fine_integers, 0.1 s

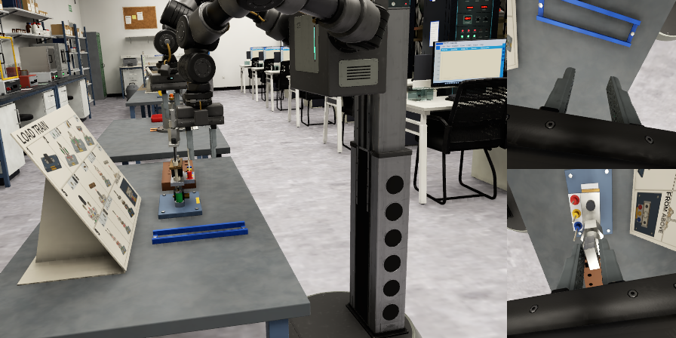R 549 -37 1056, 0 0 -100, 100 6 0, 20. L 499 263 991, 0 0 -100, -100 2 0, 42. Base. Camera 623 1394 1242, -21 -94 -25, -97 23 -5
54870,-3665,105594,21451,22893,14,1969,49945,26346,99094,21945,-22475,47,4183,0,0,0

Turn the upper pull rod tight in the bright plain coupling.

54853,-3650,105562,21490,22866,12,0,49952,26322,99095,21945,-22475,46,4183,9,0,3
